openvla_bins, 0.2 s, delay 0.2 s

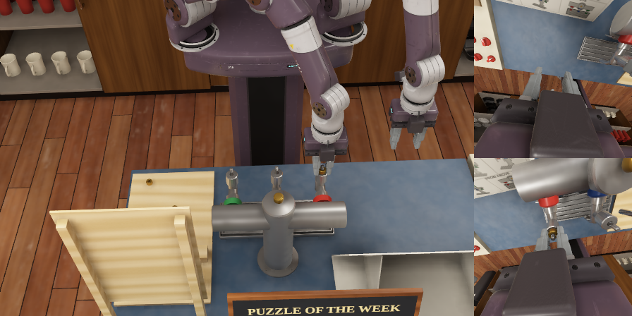R 206 24 1350, 4 64 77, -100 3 3, 18. L 399 -39 1326, 5 64 77, -100 2 5, 44. Base. Camera 1326, -5 -64 -76

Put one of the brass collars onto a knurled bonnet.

128 128 128 128 128 128 90 128 128 128 128 128 128 119 128 128 128
